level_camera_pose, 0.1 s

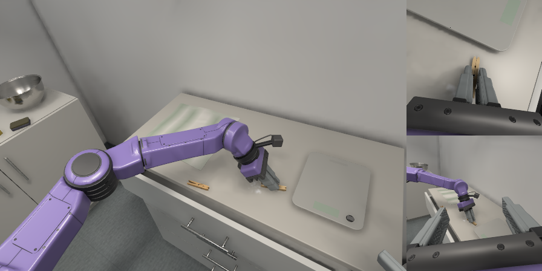R 230 298 118, -36 7 93, 87 -32 37, 94. L 141 572 405, 55 82 -18, -30 0 -95, 12. Camera 592, -8 66 74, 99 11 0
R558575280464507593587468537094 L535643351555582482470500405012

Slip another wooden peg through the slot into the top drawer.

L535642351553583483469501405000
